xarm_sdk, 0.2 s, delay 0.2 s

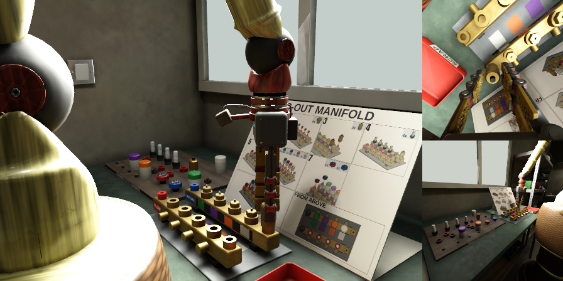R 407 74 953, 0 0 -100, 42 91 0, 36. Base. Camera 104 -442 1215, 34 91 -22, 93 -36 -3
arm.set_servo_cartesian([407.1, 74.1, 952.7, -180.0, 0.0, 155.0])
arm.set_gripper_position(231)
base.move(0.0, 0.0, 0.0)

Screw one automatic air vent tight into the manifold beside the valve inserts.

arm.set_servo_cartesian([407.5, 74.0, 952.7, -179.9, -0.1, 182.7])
arm.set_gripper_position(141)
base.move(-0.1, 0.2, 0.0)
